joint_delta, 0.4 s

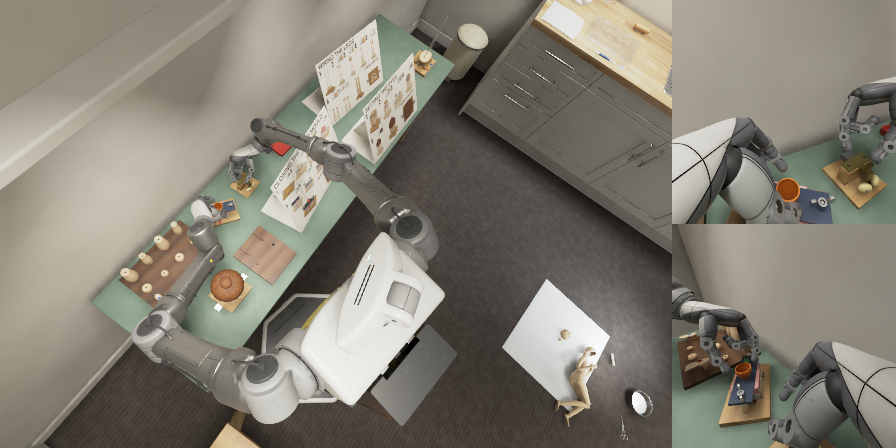R joints 56 28 -56 37 121 -61 -39, 701 -151 866, -42 43 -80, 71 70 0, 13, tips 15 30 134, 16 71 135, 7 47 80, -11 44 71. L joints 46 30 -82 80 2 -29 120, 675 -16 858, 4 -58 -82, -100 -5 -2, 25, tips 14 -22 134, 17 -79 135, 6 -47 79, -11 -43 71. Torso joints 866. Base. Camera 147 204 2151, 12 -37 -92, -69 -70 19

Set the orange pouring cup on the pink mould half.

R500499501497500499498501t500500500i500501500m500500500r500500500 L510514493521508492504500t500500500i500500500m500500500r500500500 B500500500
